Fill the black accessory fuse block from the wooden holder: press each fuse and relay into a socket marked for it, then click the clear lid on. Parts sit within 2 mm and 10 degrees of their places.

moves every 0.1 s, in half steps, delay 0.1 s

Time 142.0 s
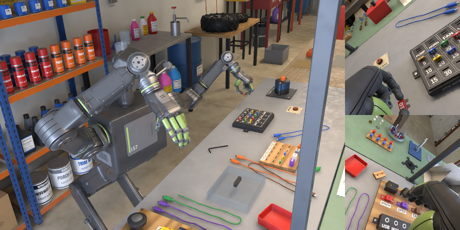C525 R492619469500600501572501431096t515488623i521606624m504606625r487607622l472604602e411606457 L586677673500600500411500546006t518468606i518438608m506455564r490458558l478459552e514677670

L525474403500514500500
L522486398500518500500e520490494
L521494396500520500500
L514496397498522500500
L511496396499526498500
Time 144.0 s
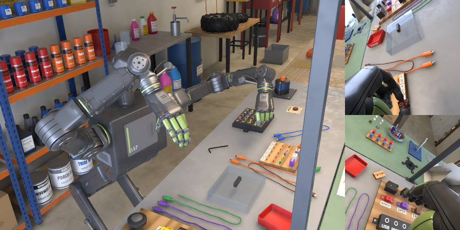C525 R492619468499600501572501431096t515488623i521606624m504606625r487607622l472604602e411606457 L582674578501600501534499594006t518468606i518438608m506455564r490458558l478459552e546648651

L497498497500558502500
L499498498498558500500
L499498498500556498500e519464463
L498496500500556500500
L498494500500556500500e516460459
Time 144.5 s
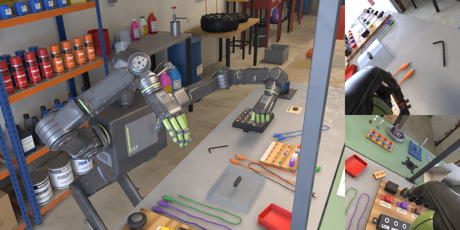C525 R492619468499600501572501431096t515488623i521606624m504606625r487607622l472604602e411606457 L582674578500600500577500564006t518469607i519439607m506455564r489458557l478459552e552639640

L498498500500556500500
L498496500500556498500e515464456
L496498499500556500500e511462455
L496496499500556500500
L498498501500556498500e506464458
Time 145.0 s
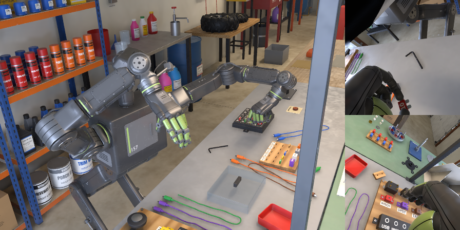C525 R492620468499600501572501431096t515488623i521606624m504606625r487607622l472604602e411606457 L582674578500600499599500516006t518469607i519439607m506455564r489458557l478459552e555630629

L498498500500550498500
L498496500500542500500e500468467
L498498501502534500500e496468472
L498496500500526500500e495472478
L496496499500514500500i500504499
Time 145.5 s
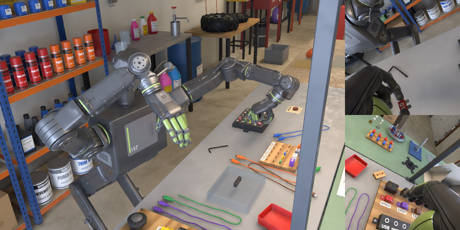C525 R492620468499600501572501431096t515488623i521606624m504606625r487607622l472604602e411605457 L582674578500600500598500479006t518469607i519439607m506455564r489458557l478459552e555621621

hold
hold
hold
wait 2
L496498501
hold
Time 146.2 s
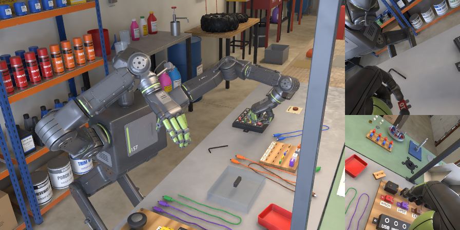C525 R492620468499600501572501431096t515488623i521606624m504606625r487607622l472604602e411605457 L582674578500600500597500477006t518469607i518439608m506455564r489458557l478459552e555621621

L496498501
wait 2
B500499499
B501492492
B501479479
B501465464
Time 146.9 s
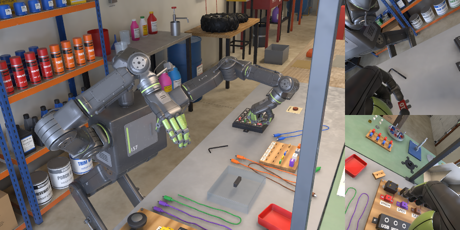C525 R490619467499600500571501430096t515488623i521606624m504606625r487607622l472604602e405606455 L582674575499600499597501476006t518469607i518439608m506455564r489458557l478459552e554621615

B502452452
B502444445
Lt499498498 B502441441
B501443443
B501448448
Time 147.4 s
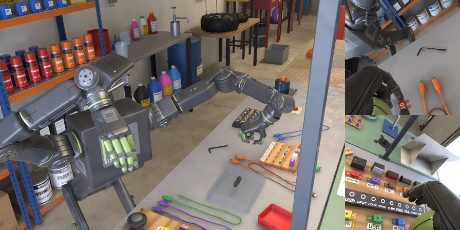C525 R449620437500600502556501417096t515488623i521606624m504606625r487607622l472604602e363606444 L559673526500600500591500458006t518469606i518439608m506455564r489458557l478459552e541621571

B501458457
B501472470
B501486485
hold
hold
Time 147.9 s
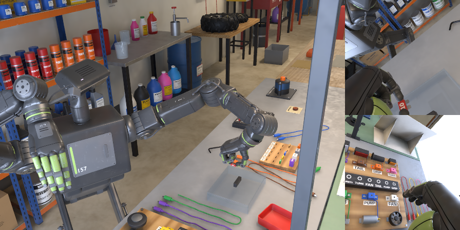C525 R422620426500600501546501411096t515488623i521606624m504606625r487607622l472604602e343605442 L542673501500600500585500447006t517469606i518439608m506455564r489458557l478459552e531621551

hold
hold
hold
hold
hold
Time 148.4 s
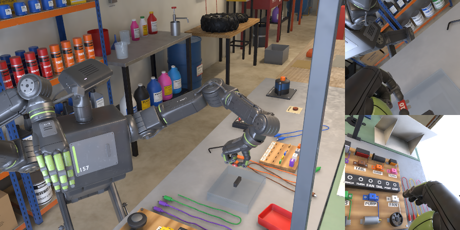C525 R423620426500600501546501411096t515488623i521606624m504606625r487607622l472604602e343606442 L544674502500600500585500448006t517469606i518439608m506455564r489458557l478459552e532621551

hold
hold
L508510502
L514524503500498500500
L514536503
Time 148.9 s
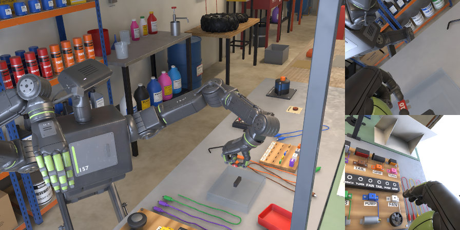C525 R424620426500600501546501411096t515488623i521606624m504606625r487607622l472604602e343605442 L545676502499600500585500448006t517469606i518439608m506455564r489458557l478459552e532622550

L510540502
L504534501
L500524502
L498514501
L496508501
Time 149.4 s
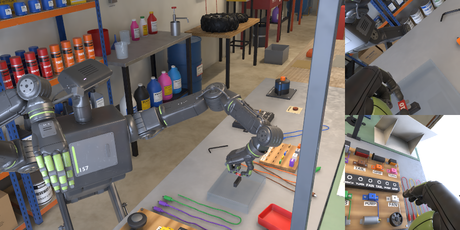C525 R424620426500600501546501411096t515488623i521606624m504606625r487607622l472604602e343605442 L547685502499600500586501448006t517469606i518439608m506455564r489458557l478459552e533626550

hold
hold
hold
L500500500
L500504500500498498500
